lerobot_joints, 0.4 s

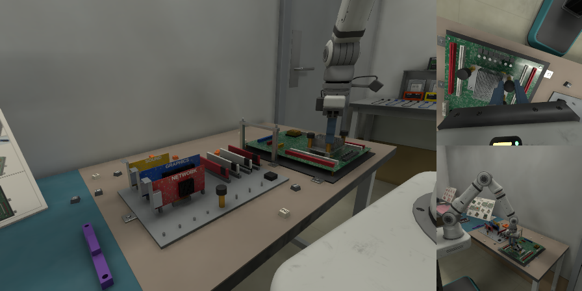R joints 41 36 114 0 31 111, 428 -316 77, 0 0 -100, -49 87 0, 22. Torso joints 514. Base. Camera 83 274 268, 81 -50 -32, -54 -84 -3
{"j1.pos": 40.6, "j2.pos": 35.8, "j3.pos": 113.7, "j4.pos": -0.2, "j5.pos": 30.5, "j6.pos": 110.6, "grip.pos": 20, "t1.pos": 513.8, "forward.pos": 0.0, "left.pos": 0.0, "turn_left.pos": 0.0}

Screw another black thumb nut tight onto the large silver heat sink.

{"j1.pos": 40.6, "j2.pos": 35.7, "j3.pos": 113.9, "j4.pos": -0.1, "j5.pos": 30.5, "j6.pos": 164.1, "grip.pos": 33, "t1.pos": 513.8, "forward.pos": 0.2, "left.pos": 0.0, "turn_left.pos": 0.0}
